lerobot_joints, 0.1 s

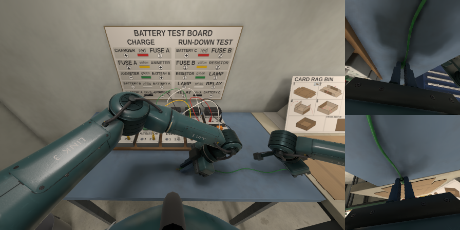R joints 90 77 -115 120 -130 98 -41, 346 -476 24, -1 -64 -77, 100 -1 0, 10. L joints 91 -20 -115 73 -80 104 1, 347 -45 23, 0 61 -79, -100 1 0, 10. Torso joints 352. Base. Head 0 38. Camera 116 0 473, 79 0 -62, 0 -100 0
{"right_j1.pos": 90.1, "right_j2.pos": 76.7, "right_j3.pos": -115.3, "right_j4.pos": 119.6, "right_j5.pos": -129.8, "right_j6.pos": 98.3, "right_j7.pos": -40.6, "right_grip.pos": 9, "left_j1.pos": 91.2, "left_j2.pos": -20.3, "left_j3.pos": -114.6, "left_j4.pos": 73.5, "left_j5.pos": -80.5, "left_j6.pos": 104.2, "left_j7.pos": 1.4, "left_grip.pos": 9, "t1.pos": 352.1, "forward.pos": 0.0, "left.pos": 0.0, "turn_left.pos": 0.0, "pan.pos": 0.1, "tilt.pos": 38.1}

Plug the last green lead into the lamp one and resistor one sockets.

{"right_j1.pos": 92.7, "right_j2.pos": 78.1, "right_j3.pos": -111.9, "right_j4.pos": 122.0, "right_j5.pos": -124.8, "right_j6.pos": 99.8, "right_j7.pos": -39.8, "right_grip.pos": 0, "left_j1.pos": 95.0, "left_j2.pos": -14.7, "left_j3.pos": -111.5, "left_j4.pos": 81.4, "left_j5.pos": -80.0, "left_j6.pos": 102.3, "left_j7.pos": 5.9, "left_grip.pos": 0, "t1.pos": 352.2, "forward.pos": 0.1, "left.pos": 0.0, "turn_left.pos": 0.0, "pan.pos": 0.1, "tilt.pos": 37.9}
